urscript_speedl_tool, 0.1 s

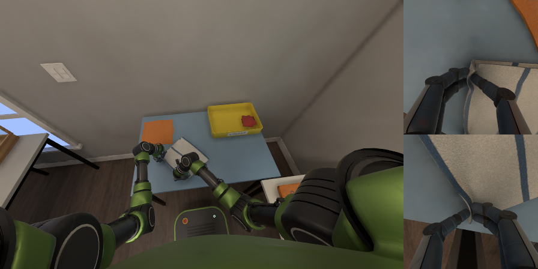R -123 890 255, 0 100 0, 90 0 44, 2, tips 0 -9 143, 12 9 145, -12 10 145. L -283 890 397, 0 100 0, 66 0 75, 1, tips 0 8 145, 12 -10 146, -12 -11 147. Base. Head -8 56. Camera 1698, 0 83 56, 100 0 0

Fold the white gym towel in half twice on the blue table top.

speedl(in_tool([-0.010, -0.032, -0.004, 0.00, 0.00, 0.00]), a=5) # right
rq_move(255) # right
set_thumb([0.000, 0.000, 0.000]) # right
set_index([0.000, 0.000, 0.000]) # right
set_middle([0.000, 0.000, 0.000]) # right
speedl(in_tool([-0.004, -0.026, -0.002, 0.00, 0.00, 0.00]), a=5) # left
rq_move(255) # left
set_thumb([0.000, 0.009, 0.012]) # left
set_index([0.000, 0.000, 0.000]) # left
set_middle([0.000, 0.000, 0.000]) # left
set_base([0.000, 0.000, 0.00])
set_head([0.00, 0.00])
